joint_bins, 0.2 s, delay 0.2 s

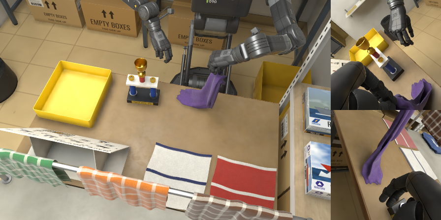R joints 65 88 -71 141 68 -47 22, 335 -238 133, 6 4 -100, 79 61 7, 31, tips 15 24 124, 24 70 125, 6 70 125, -10 40 66, -22 39 60. L joints 85 12 -51 65 99 -95 -48, 510 -6 276, -1 -5 -100, 22 97 -5, 0, tips 16 -40 125, 23 -45 124, 6 -49 126, -10 -43 56, -22 -42 51. Torso joints 296. Base. Camera 1293 -112 1173, -53 -7 -84, -14 99 1

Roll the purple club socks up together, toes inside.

128 128 128 128 129 128 128 82 128 128 128 128 128 128 128 128 128 128 128 128 128 128 128 119 120 150 128 109 115 129 0 128 128 128 128 128 128 128 128 128 128 128 128 128 128 128 127 128 128 128
